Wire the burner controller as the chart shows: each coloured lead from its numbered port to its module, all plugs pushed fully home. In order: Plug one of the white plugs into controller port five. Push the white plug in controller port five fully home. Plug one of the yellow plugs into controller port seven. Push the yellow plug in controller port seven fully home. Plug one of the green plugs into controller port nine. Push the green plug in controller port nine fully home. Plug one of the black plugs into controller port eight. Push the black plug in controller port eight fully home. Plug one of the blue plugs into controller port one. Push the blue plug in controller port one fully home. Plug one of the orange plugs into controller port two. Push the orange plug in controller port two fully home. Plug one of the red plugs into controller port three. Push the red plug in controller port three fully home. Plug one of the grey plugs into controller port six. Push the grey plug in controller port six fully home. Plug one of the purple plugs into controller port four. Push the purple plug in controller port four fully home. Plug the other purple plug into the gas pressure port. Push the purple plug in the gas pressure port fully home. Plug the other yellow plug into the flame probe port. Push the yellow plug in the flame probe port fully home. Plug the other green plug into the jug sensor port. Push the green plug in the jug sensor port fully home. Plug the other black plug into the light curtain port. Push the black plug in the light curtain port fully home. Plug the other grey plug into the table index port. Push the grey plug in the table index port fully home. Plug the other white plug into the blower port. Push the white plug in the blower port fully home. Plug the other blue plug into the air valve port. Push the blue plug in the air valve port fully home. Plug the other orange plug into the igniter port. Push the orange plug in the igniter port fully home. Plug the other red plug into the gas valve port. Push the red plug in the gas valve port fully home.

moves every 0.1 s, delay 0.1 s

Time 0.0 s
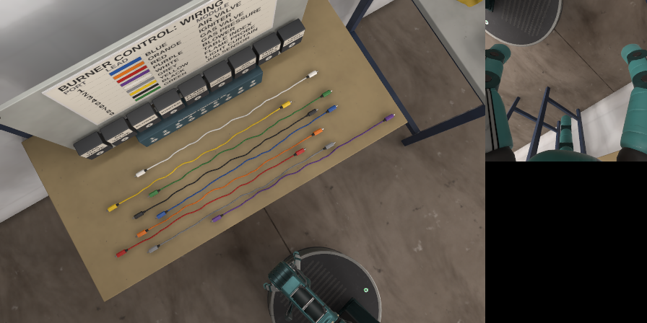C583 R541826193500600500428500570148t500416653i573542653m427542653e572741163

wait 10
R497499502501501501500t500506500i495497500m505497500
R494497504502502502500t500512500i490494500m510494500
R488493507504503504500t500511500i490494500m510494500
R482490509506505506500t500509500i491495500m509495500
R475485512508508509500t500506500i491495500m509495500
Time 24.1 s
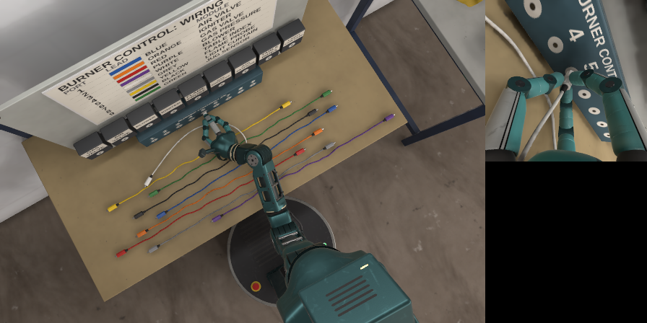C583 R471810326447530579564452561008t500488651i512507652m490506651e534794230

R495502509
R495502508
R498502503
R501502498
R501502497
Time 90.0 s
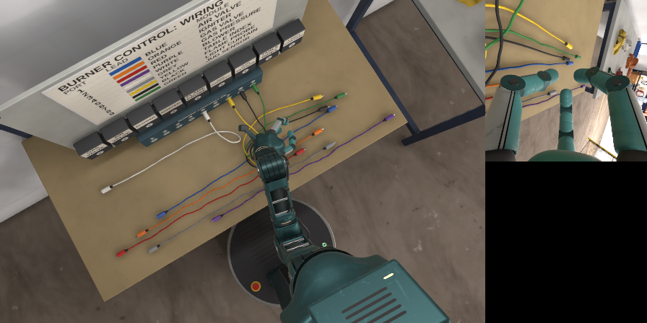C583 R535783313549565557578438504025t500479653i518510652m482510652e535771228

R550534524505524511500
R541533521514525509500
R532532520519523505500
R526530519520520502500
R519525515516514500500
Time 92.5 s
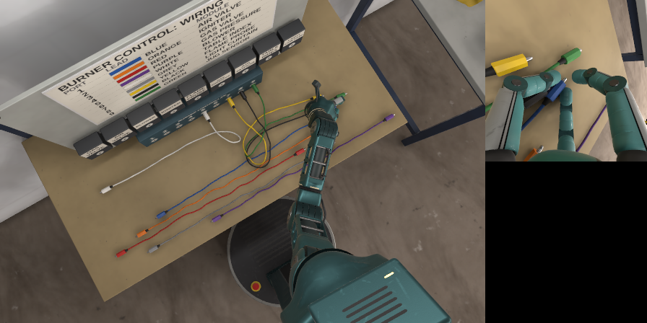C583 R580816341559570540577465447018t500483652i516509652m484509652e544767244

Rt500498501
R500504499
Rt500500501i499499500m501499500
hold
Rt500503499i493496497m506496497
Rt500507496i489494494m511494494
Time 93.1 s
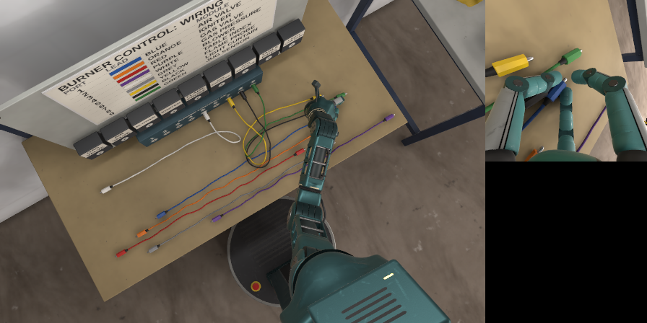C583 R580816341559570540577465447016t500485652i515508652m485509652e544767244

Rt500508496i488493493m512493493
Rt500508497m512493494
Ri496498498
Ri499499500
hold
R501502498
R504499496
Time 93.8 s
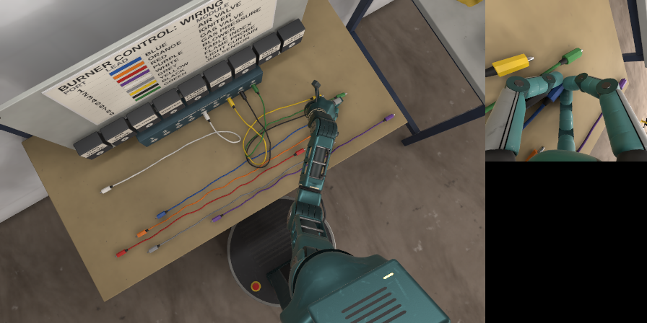C583 R580816341559570539577465447005t500486651i504502646m487508651e544767244

R507496494
R512495491t500506497i502501501m510494495
R515497488t500505497i503502502m507495496
R515502487m507495496
R511505490t500503498i503502502m505496497
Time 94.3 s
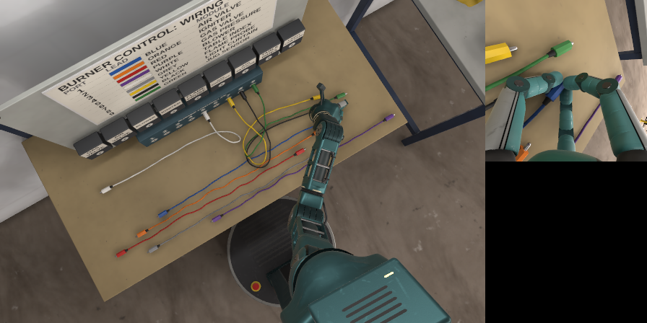C583 R584815337559571539577465447007t500486651i505503647m487508651e545768242

R506504495t500502499i503502502m504497498
Rm503497498
Rm504497498
Rm504497498
Rm503497498
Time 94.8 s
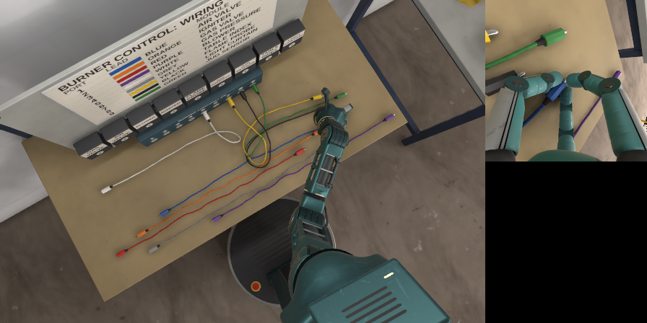C583 R587816334559571539577465447010t500485651i508505650m486508652e545768240

Rt500501500m501499500
Rt500499500m499500500
Ri501501500
Rt500497500i502501500m498501500
Rt500497500i503502500m498501500
Ri502501500
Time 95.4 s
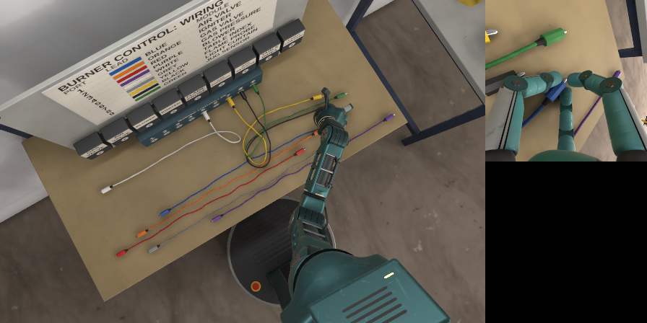C583 R587816334559571539577465447013t500484651i510506650m485509652e545768240

Rt500497501m498501500
Rt500497501m498501500
Rm498501500
R499501500t500496501m498501501
R496501498501500498500m498501501
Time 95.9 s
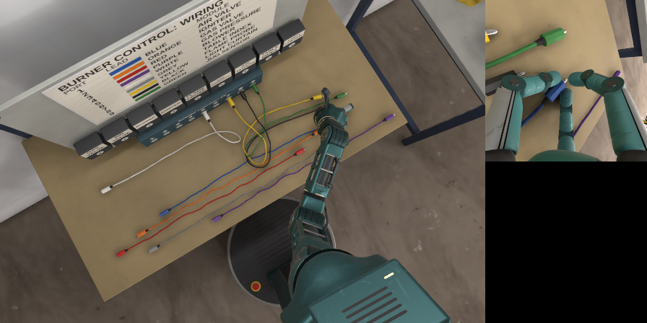C583 R587816334559571539577465447016t500483651i511506650m484509651e545768240

R492502495503500495500
R489503493504500494500
R488503492504500494500t500497502
R492503494m498501501
R496504498
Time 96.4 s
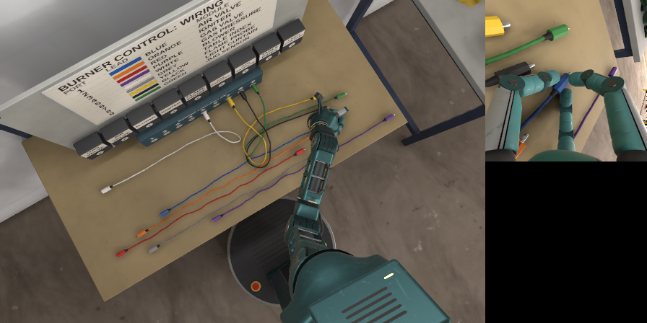C583 R584816332565563543574461445017t500482651i511506650m483510651e542770235

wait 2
Rt500498502i503502503
Rt500502501i501500503m502499501
Rt500503501
Rt500503501m503498501
Rt500499500i498499499m501500500
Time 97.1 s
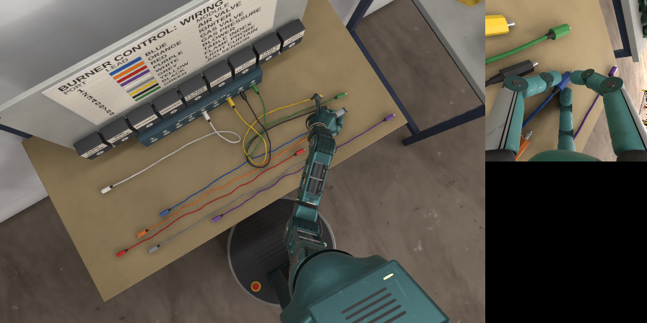C583 R583816332565563543574461445015t500484652i513507653m485509652e542770234

Rt500503498i494496496m505497497
Rt500507496i489494493m510494494
Rt500509496i488493493m512493493
Ri492496496m511494494
R500502499
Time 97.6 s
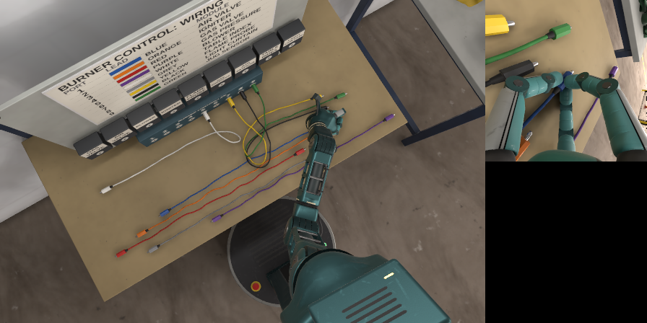C583 R583816332565563543574461445007t500486651i505503648m487508651e542770234

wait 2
R498494498499499500500
R493484496499498500500
R483473492498495500500t500507497i497498499m509495496
R473468486496492501500t500505498i501500500m507496497
R465464476494489501500t500506497i500499500m508495496
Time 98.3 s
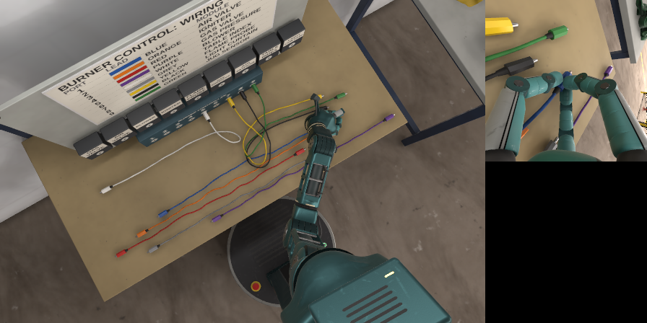C583 R580811330563564544576460448006t500486651i504502648m487508651e541770231

R461463469493487500500t500507497i498499499m509494495
R461464463492487499500t500508496i496498498m510493494
R462466460492487499500t500509496m511493494
R462469458491486500500m511492494
R460472457491484500500m511492494
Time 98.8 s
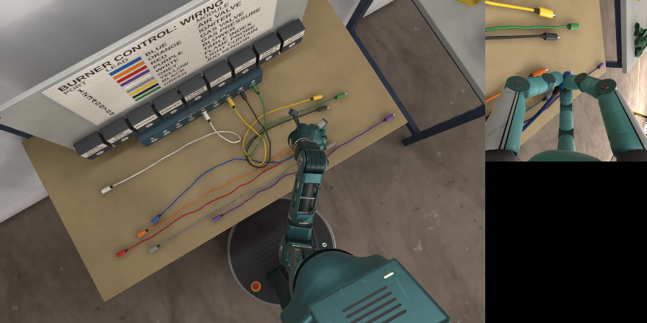C583 R561793314553569549585456471006t500486651i504502648m487508651e538771221

R455480462491482501500t500508496m510492494
R448488469491480503500m510492494
R442496480492480504500m510492494
R438501488494481504500m510492494
R436502489496482503500m510492494
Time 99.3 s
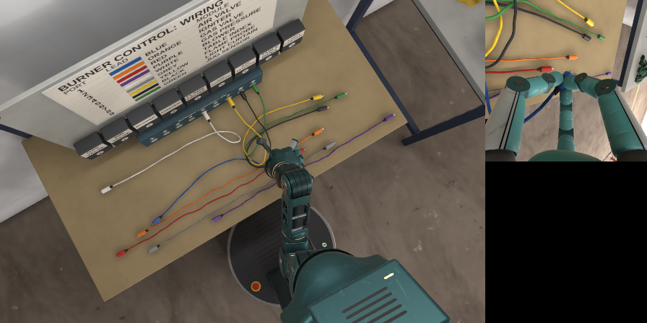C583 R536784296535578553590456506006t500486651i504502648m487508651e538771215

R436501486498483503500m510492494
R437500480499483504500m510492494
R439500476501483505500m510491494
R441499472503483507500m510491494
R442499470504483509500m510491494
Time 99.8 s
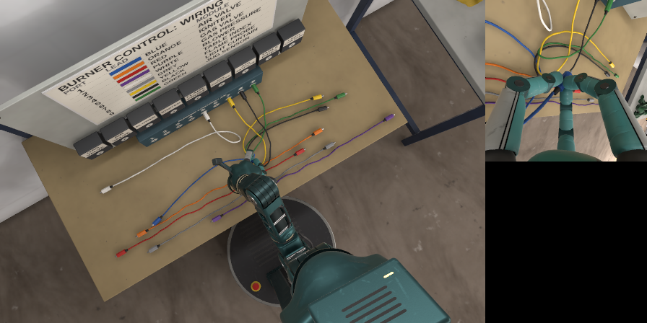C583 R504784288514580558586461533006t500486651i504502648m487508651e539771216

R442501471504482512500m510491494
R441505476505481513500m510491494
R440511487506481511500m510491494
R439517500506483508500m510491494
R440522513507485505500m509491494
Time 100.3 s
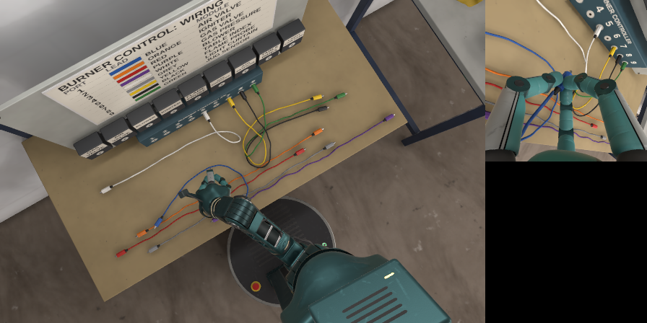C583 R473786275482575564578471556006t500486651i504502648m487508651e543771214

R443526522507486503500t499508496m509490494
R446528528507487501500m509490494
R450527532506489500500m509490494
R456525533506491500500t499509496m509490494
R463523531505492500500m509490494
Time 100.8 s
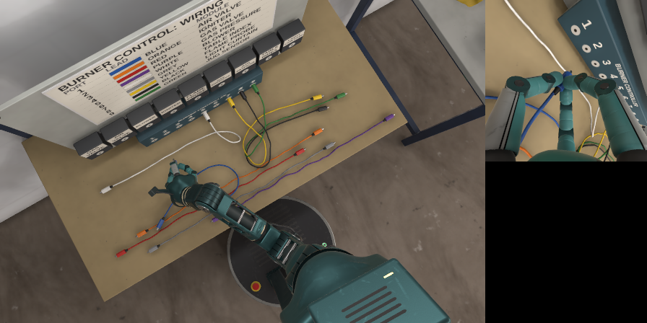C583 R445799286465566566564466569006t500486651i504502648m487508651e529771224

R474519525504494499500i497498498m509490494
R483514519t499509495m509490493
R492508511t499509495m509490493
Rt499509495m509490493
Rt499506497i502501501m506492496
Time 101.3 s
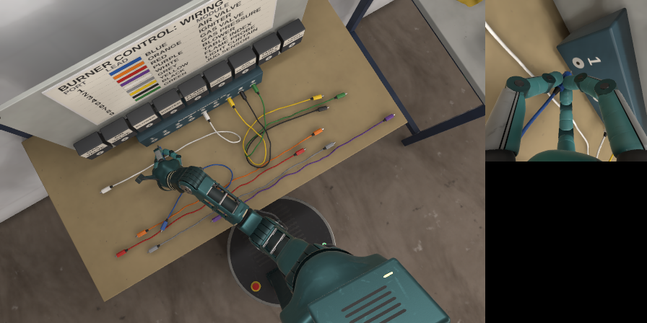C583 R432807297461563567558461571006t500486651i504502648m487508651e519768232

Rt499506497m506492496
Rt499506497m506492496
Rt499506497m506492496
R500500501t499507497i499499500m507491496
R498500503502499501500t500506497i498499499m506493496
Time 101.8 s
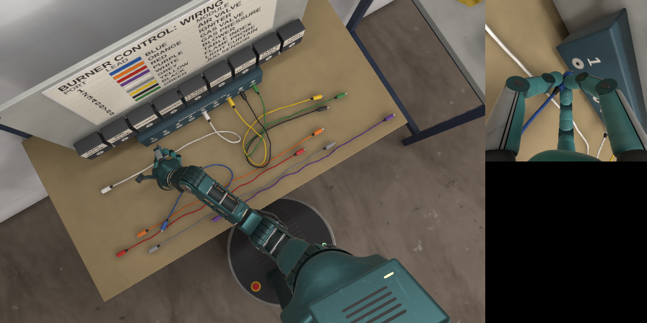C583 R432807297460563567558461571007t500486651i505503649m487508651e519768232

R497500506503499502500t499504498i502501501m504494497
R496500507503499502500t499505498i501500500m506493496
R496500507502499502500t499507497i498499499m507492495
R497500506502499501500t500505498i499500500m505494497
R498500505502500501500m505494497
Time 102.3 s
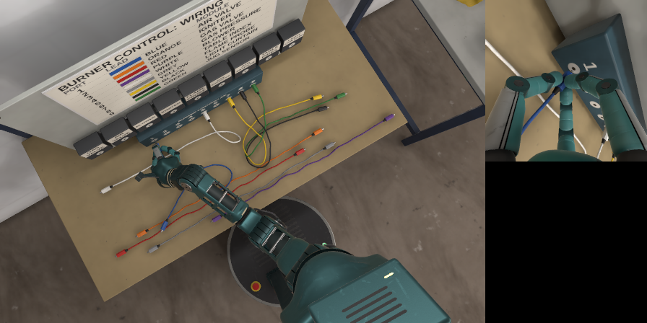C583 R431807300458560568558460571007t500486651i505503649m487508651e518768233

R498500503503501501500i501501501m505493497
R499500502504501502500i500500499m505494497
R499501502505500503500i499499499m506494496
R499501502505500503500t500507497i497498498m507493496
Rt499508496i496498498m508492495
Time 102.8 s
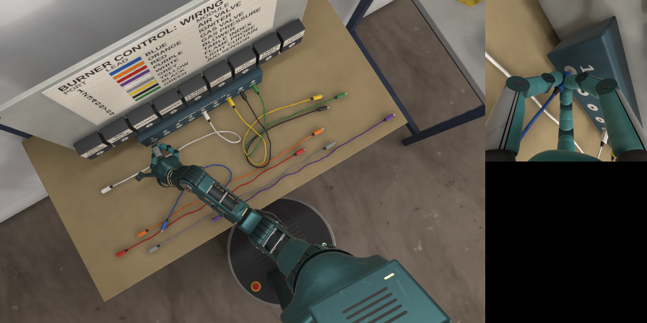C583 R430807301456554572560458568007t500486652i505503648m487508651e519768233

R498500503t499509496m509491494
R497500504501500501500t499510495i495497497m510490493
R497499505t499511494i494496496m512489492
R497500506t499511494m511489492
R496500507m511489492
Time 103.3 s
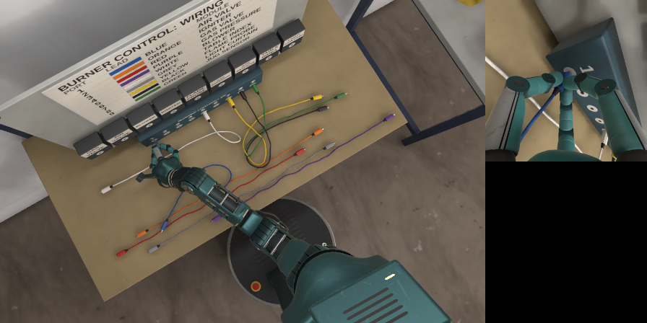C583 R430807301455551573561457567005t500486651i503502648m487508651e519768232

Rt499510495m511489493
Rt499510495i496497497m511489493
Ri495497497
hold
Ri496497497
